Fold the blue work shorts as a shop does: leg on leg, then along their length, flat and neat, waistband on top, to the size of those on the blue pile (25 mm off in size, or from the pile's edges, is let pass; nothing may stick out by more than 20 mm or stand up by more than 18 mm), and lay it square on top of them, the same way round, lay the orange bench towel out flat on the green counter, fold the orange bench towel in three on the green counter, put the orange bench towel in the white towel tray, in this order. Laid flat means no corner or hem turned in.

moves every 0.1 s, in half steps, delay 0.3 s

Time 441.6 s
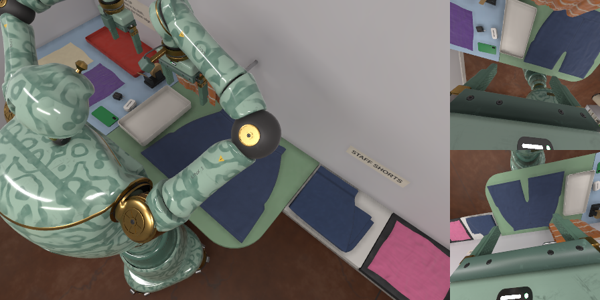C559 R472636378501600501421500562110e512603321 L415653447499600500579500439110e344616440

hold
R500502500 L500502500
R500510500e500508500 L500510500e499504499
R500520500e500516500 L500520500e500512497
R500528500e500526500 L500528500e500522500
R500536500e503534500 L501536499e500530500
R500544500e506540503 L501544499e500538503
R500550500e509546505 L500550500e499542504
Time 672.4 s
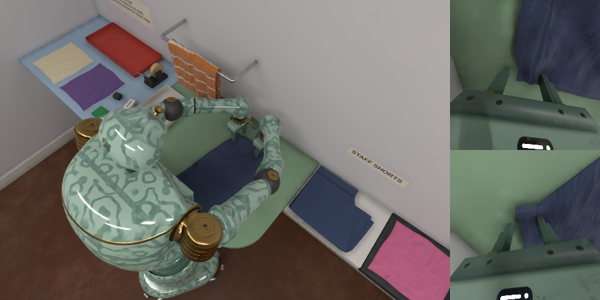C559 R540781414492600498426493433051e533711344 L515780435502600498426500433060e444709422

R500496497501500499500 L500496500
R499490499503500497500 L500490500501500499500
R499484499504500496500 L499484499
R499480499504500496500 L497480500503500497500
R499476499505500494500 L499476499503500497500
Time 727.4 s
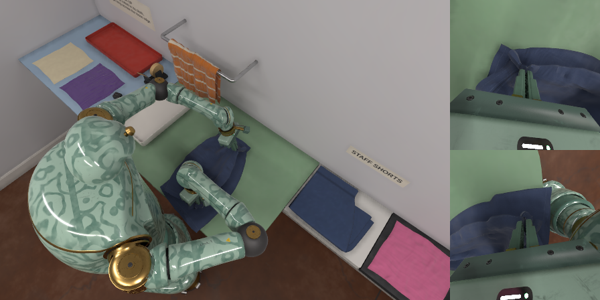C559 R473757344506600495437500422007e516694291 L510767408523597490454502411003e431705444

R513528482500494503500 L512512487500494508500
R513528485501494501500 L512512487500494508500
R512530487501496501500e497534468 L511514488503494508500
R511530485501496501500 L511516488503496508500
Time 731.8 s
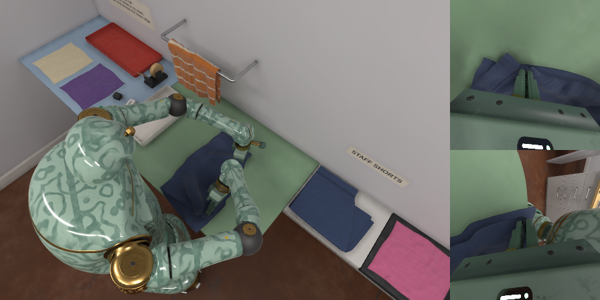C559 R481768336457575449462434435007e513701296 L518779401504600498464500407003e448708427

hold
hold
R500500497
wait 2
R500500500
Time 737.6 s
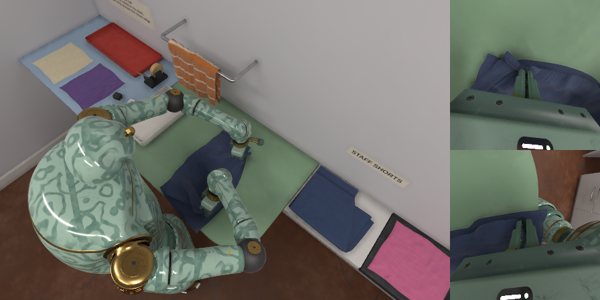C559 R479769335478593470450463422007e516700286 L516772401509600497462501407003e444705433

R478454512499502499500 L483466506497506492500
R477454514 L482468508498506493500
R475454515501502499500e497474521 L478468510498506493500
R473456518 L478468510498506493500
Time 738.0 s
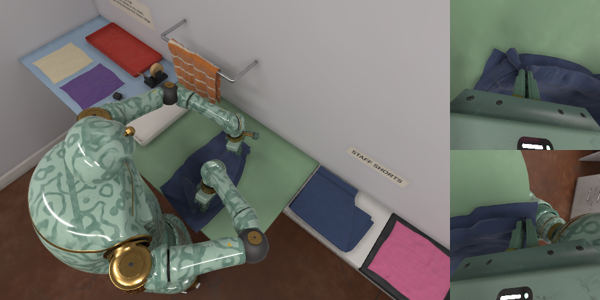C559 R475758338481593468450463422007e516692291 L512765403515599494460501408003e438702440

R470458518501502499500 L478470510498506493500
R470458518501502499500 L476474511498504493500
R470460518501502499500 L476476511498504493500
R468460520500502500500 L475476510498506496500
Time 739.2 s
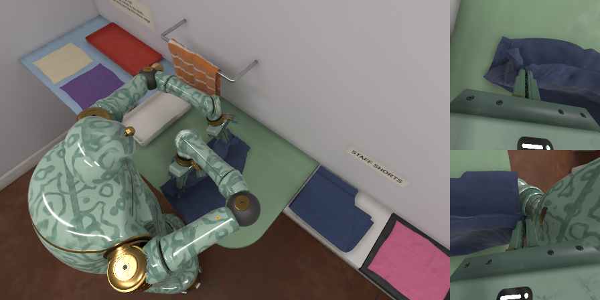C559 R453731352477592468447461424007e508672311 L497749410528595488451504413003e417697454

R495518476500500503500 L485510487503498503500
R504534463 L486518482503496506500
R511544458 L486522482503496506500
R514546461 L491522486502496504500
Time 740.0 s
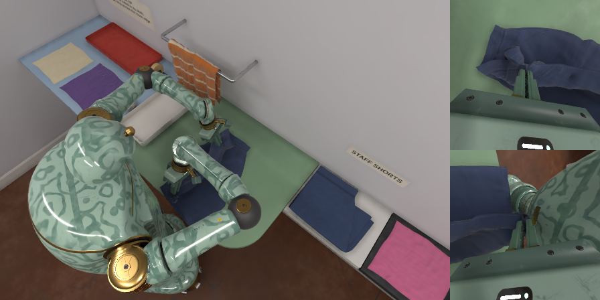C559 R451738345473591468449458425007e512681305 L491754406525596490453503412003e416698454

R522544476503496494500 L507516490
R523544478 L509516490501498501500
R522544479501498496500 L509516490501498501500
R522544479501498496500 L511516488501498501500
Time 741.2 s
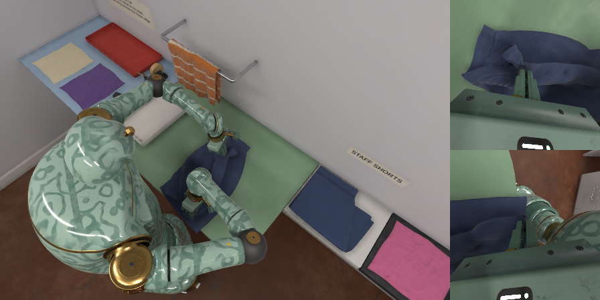C559 R466767331482594472449466421007e515701287 L497764400520598494457503410003e428704447

hold
hold
hold
hold
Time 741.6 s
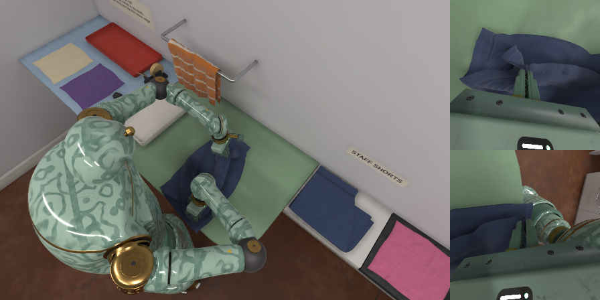C559 R469771331482595474449469420007e515703284 L499765399518598494458502409003e430704445

hold
hold
R500498500
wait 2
R501502501501500499500 L503500500
R506506503503500497500 L509502502499500501500
R510508504504502498500 L514502502
R513510506506502497500 L519502503500498503500
R515512508508500494500 L523504505
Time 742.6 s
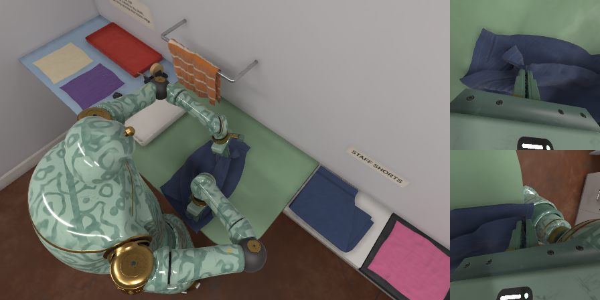C559 R469771331483595475449470420007e515703284 L500766400518598494458502410003e431704445

R517514508508500494500 L524504506500498503500
R520512508510500495500 L526506507
R522510509510500495500 L529506507500498503500
R523508510508500494500 L529506507500496503500
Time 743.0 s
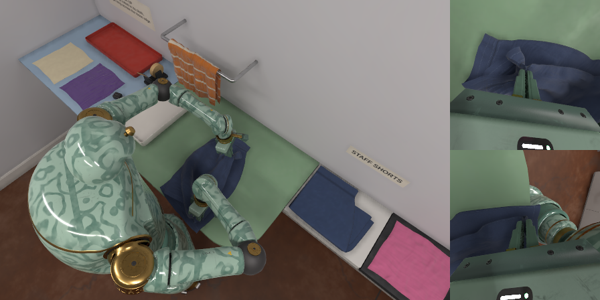C559 R472774333486597480447475419007e515705282 L505767400516599494458501409003e434704442

R525506512508500494500 L530506508502496504500
R522504509510500495500 L527508509502498504500
R519504506510502495500 L524510506502498504500
R513504504507500495500 L518512501502496504500
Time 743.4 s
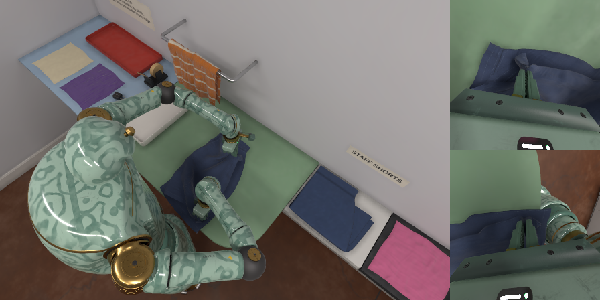C559 R477776335490598486447483417005e515706279 L511768402513599494460500408003e439705438

R507504501507500495500 L513516495503496506500
R503504500507500495490 L510520495503498506500
R501504499504500496500 L508522494503498506500
R500502497503500497500 L508524494503498506500
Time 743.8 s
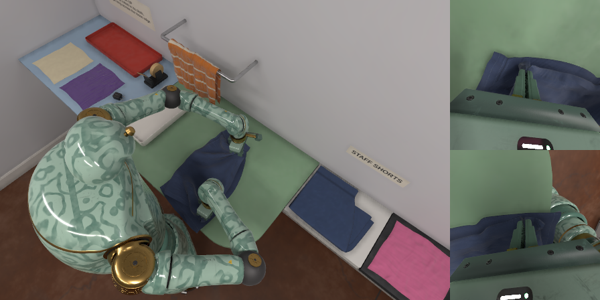C559 R481777336493599492446489417004e515707275 L516771403509599496462500407003e444705433

R499502499503500497500 L505522494502498504500
L504518496500498503500
R500500500501500499500 L503514497501500501500
L500506500501500501500
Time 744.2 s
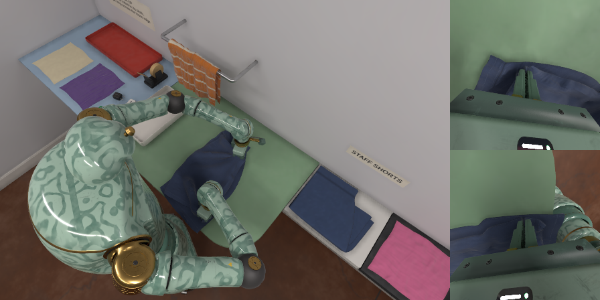C559 R481778336496600495446494416004e514708274 L518776402505600498464500407003e448707427

hold
L500500500
hold
R500500500500500500532
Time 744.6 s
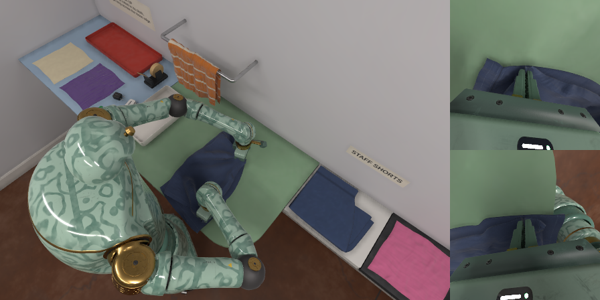C559 R481778336496600496445495416004e514708274 L518778401503600499464500407003e449708426

R503502503
R505502507
R505502507
R503502506501500499500
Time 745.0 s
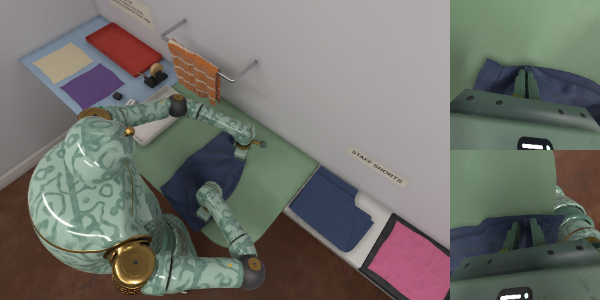C559 R482778336496600496445495416036e514708274 L518778401503600499464500407003e449708426

R503496503
R500490500503500497500
R500484500503500497500
R500480500503500497500
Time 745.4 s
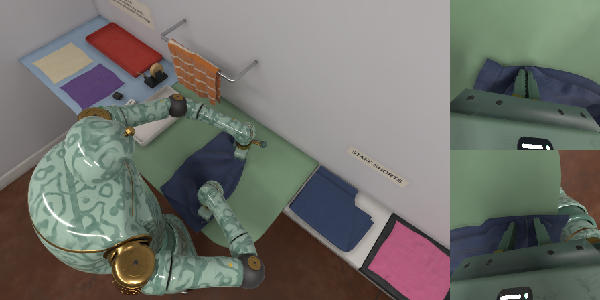C559 R483778337497600496445495416036e514709274 L518778401503600499464500407003e449708426

R500476500504500498500
R499474499504500498500
R499478499
R500482500
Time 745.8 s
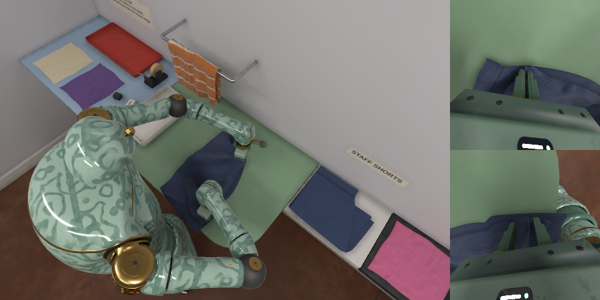C559 R483774337499600499445499416036e515706274 L518778401503600499464500407003e449708426

hold
hold
hold
L499492501500500497500
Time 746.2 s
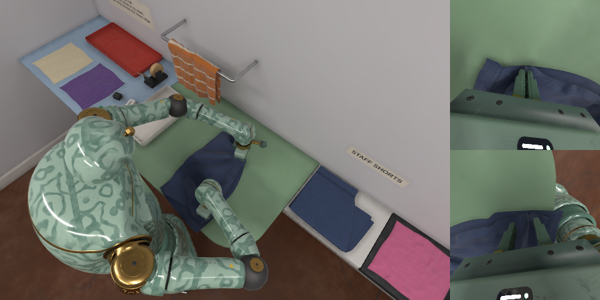C559 R483770337500600500445500416036e516704273 L518778401503600499464500407003e449708426

L497484503
R497498500 L494476503500502494500
L493470505498502493500
L493464507498504490500
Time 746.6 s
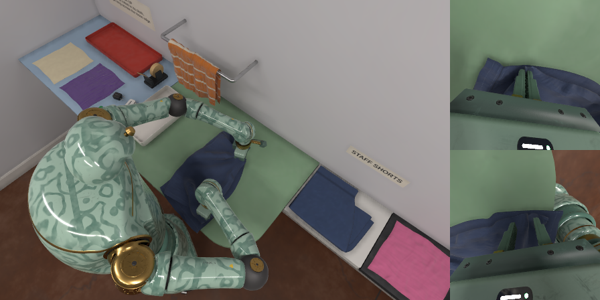C559 R483770337499600500445500416036e516704273 L518777402504600499464500407003e448708427

L493460510498504490500e482476532
L489458512500502492500
L488460513500502492500
L489462515501506487500
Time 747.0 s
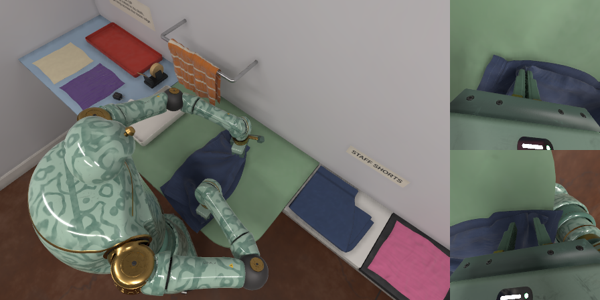C559 R483770337499600500445500416036e516704273 L517769403511599497462502408003e444704434

L489462515501508484500
L490462517504508484500
L488462519504506484500
L488462522504506484500
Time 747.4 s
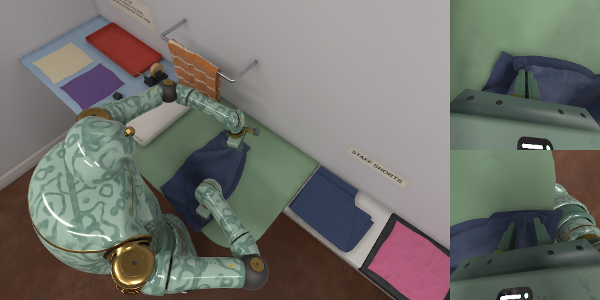C559 R483770337499600500445500416036e516704273 L514761406520598497459506409003e438701441

L488464525504508484500
L487470523502506486500
L490476520502506489500
L492480517502504491500
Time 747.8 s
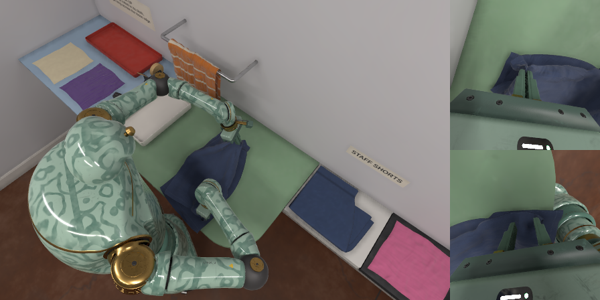C559 R483770337499600500445500416036e516704273 L512753411532595498455513412003e430698447

L495486512503502494500
L497492506500502497500
hold
hold
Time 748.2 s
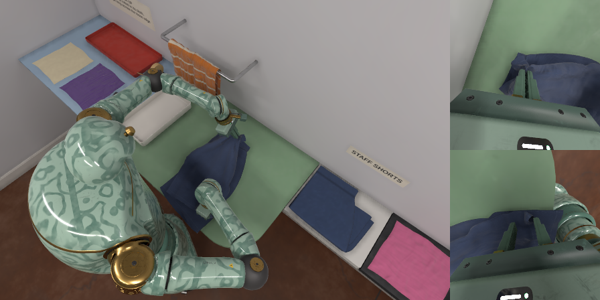C559 R483770337499600500445500416036e516704273 L510749415538592498453518413003e424697450

L499500499
hold
hold
hold
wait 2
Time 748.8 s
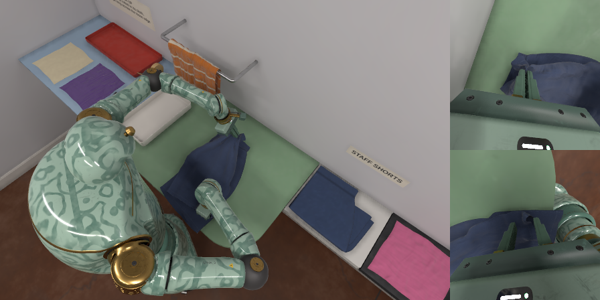C559 R483770337499600500445500416036e516704273 L510749415538592497453517414003e424697451

R500504497501502499516
R500508494
R498512490500504500500
R498516490500506500500
R498522493501506499500
R500524494501506499500
R500524497
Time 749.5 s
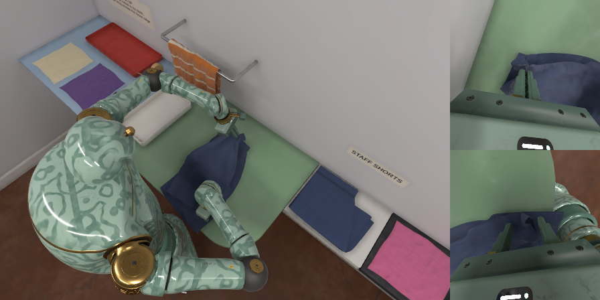C559 R483773336500600500443500418052e515705272 L510749415538592497453517414003e424697451

R500520500500502500500
R499516501500502500500e494518497
R499510499
R499504499
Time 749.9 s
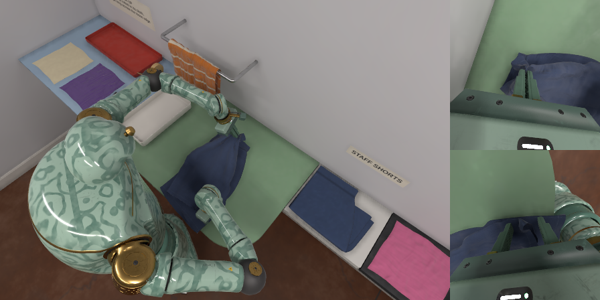C559 R483778335500600501440501420052e514709271 L510749415538592498453517414003e424697451

hold
R500500500
hold
R500500500500500500460
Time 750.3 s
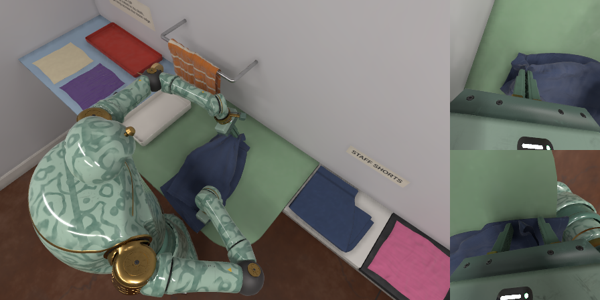C559 R483780335500600501440501420052e514711270 L510749415538592497453517414003e424698451

R500500500500500500460
R499498499500500500460
R499498499500500500494
R500500500500500500495
hold
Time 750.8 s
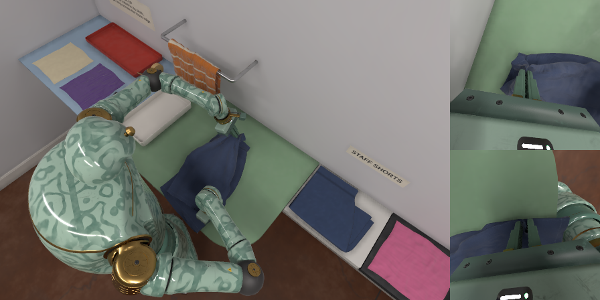C559 R483780335500600501440501420003e514711270 L510749415538592497453517414003e424698451

hold
hold
hold
hold
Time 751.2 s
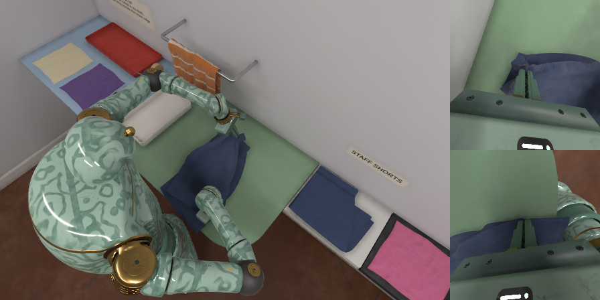C559 R483780335500600501440501420003e514711270 L510749415538592497453517414003e424698451

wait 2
R499498499 L503502500500498500500
R497496497 L504506498501498501500
R497496494 L508512497501498501500
R495496493 L511518497501496501500
R495494493 L513522495501496501500
R494494492 L514524494502496504500
R494496492 L514526494502496504500
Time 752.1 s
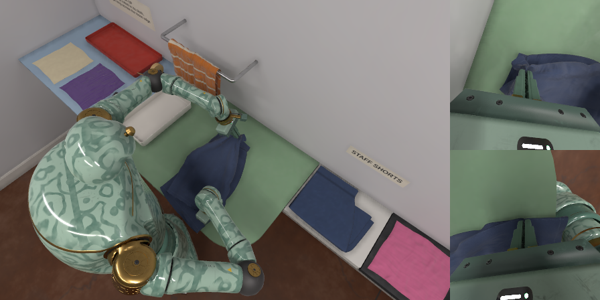C559 R482779334500600501440501420003e514710270 L512751415538593499454517413003e426699449

R494496492499500499500 L512526492503496503500
R494496492 L512526492503496503500
R494496492 L512524492502496504500
R494498492499500501500 L511526491500494506500
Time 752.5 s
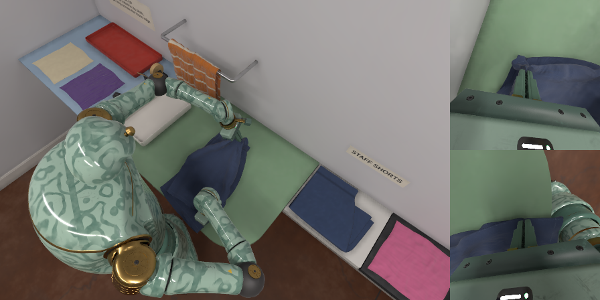C559 R481779333500600501440501420003e514710269 L515757414535594501456517412003e431701446

R492498490 L509526490500494508500
R492498490 L508528488499496510500
R494498492 L506528487499496510500
R492500490 L506526487501496511500
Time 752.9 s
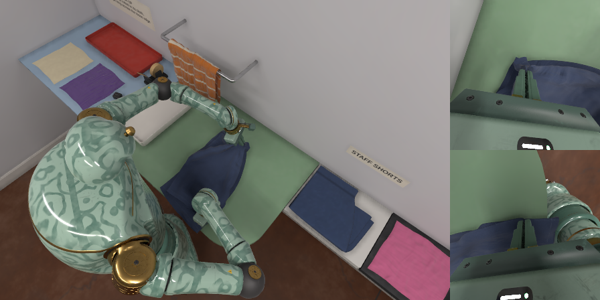C559 R480778331500600500440500420003e514709268 L518763412531595503459516410003e436703442

R490500491 L506524487501496511500
R488500489500498500500 L502524483498494511500
R484500488500496500500 L499524480495494514500
R482500487500496500500 L496522478495494514500
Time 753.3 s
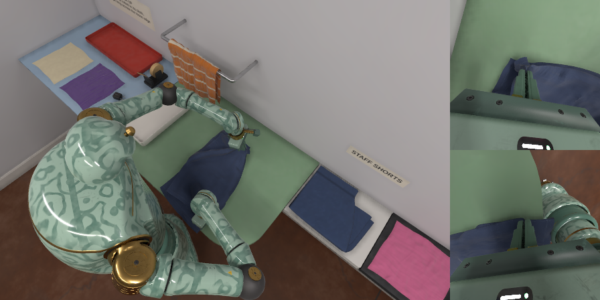C559 R479778329500600500440500420003e514710267 L519769409523597504461513409003e441705436

R481502485500496500500 L495522476495496514500
R481502485500494500500 L493520478495498514500
R485502487500494500500 L493518480495498512500
R490502491500496500500 L495514487496500507500
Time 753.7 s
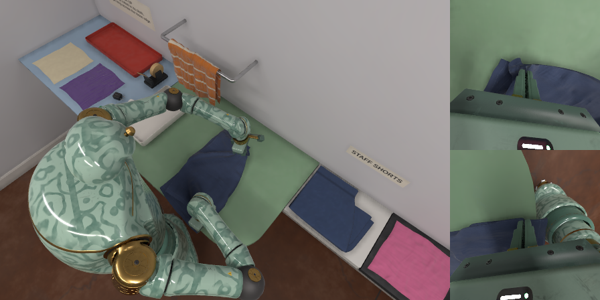C559 R475778327500600500442500419003e513710266 L519774405512599502464506407003e446707430

R493502493 L495508490497500506500
R496502496500498500500
L499500499
hold
